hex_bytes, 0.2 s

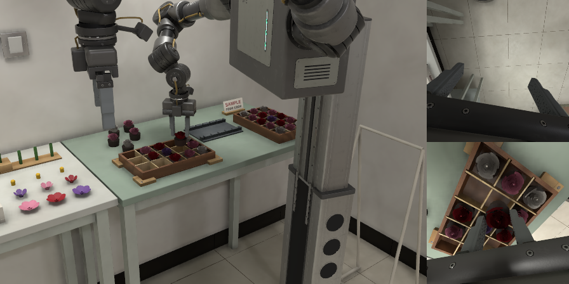R -113 636 1525, 1 100 0, 99 -1 -16, 40. L -194 285 785, 0 100 0, 33 0 -95, 110. Base. Camera 738, 0 40 92, 100 -1 0

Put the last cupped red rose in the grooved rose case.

8097FD940800800800A75800800800800800800000800800800
